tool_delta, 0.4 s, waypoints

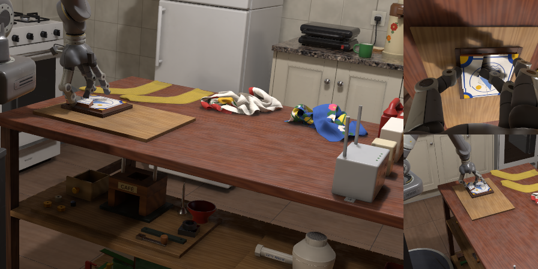R -349 505 1941, 7 99 10, 51 -12 85, 38, tips 0 -32 176, 30 99 175, 0 30 177, -30 99 175. Camera 560, 2 30 96, 100 -8 0

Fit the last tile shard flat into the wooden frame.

R499501502500500500486t500511497i500500500m500485496r500500500
